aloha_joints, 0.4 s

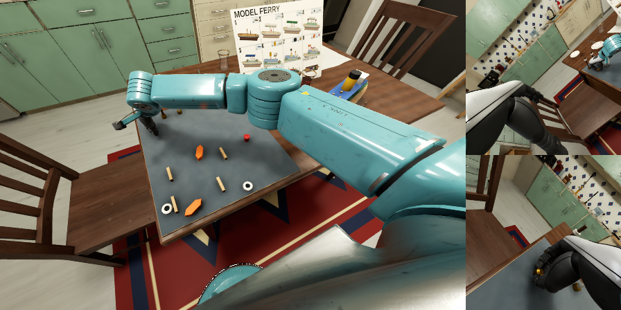R joints 96 1 -89 59 52 -61 54, 685 41 25, 0 0 -100, 98 22 0, 12, tips 15 32 124, 24 58 125, 6 59 125. L joints 143 73 -66 107 98 -113 36, 417 380 400, 0 0 -100, -100 0 0, 96, tips 15 12 123, 21 -106 124, 4 -106 125. Torso joints 158. Base. Head -26 54. Camera 203 -32 439, 52 -25 -81, -43 -90 0
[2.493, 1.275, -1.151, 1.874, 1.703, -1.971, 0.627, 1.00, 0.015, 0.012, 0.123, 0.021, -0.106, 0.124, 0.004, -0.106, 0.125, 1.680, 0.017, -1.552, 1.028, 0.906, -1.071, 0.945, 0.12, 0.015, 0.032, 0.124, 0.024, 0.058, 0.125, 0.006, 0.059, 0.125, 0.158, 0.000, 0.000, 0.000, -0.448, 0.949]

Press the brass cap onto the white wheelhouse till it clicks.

[2.496, 1.273, -1.150, 1.873, 1.703, -1.973, 0.628, 1.00, 0.015, 0.012, 0.123, 0.021, -0.106, 0.124, 0.004, -0.106, 0.125, 1.750, 0.204, -1.561, 1.278, 0.952, -1.144, 1.009, 0.00, 0.015, 0.039, 0.122, 0.023, 0.054, 0.123, 0.006, 0.055, 0.123, 0.158, 0.000, 0.000, 0.000, -0.446, 0.950]
